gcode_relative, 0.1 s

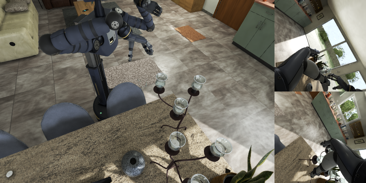R 447 -329 615, 23 -19 -96, 64 77 0, 96, tips 15 -12 123, 21 106 124, 4 106 126, -13 106 122, -27 102 104. L 410 65 708, 23 -97 13, -97 -21 16, 96, tips 15 12 123, 21 -106 124, 4 -106 125, -13 -107 122, -28 -104 102. Camera 621 -932 1087, -18 60 -78, 95 30 1

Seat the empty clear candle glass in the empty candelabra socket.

M2
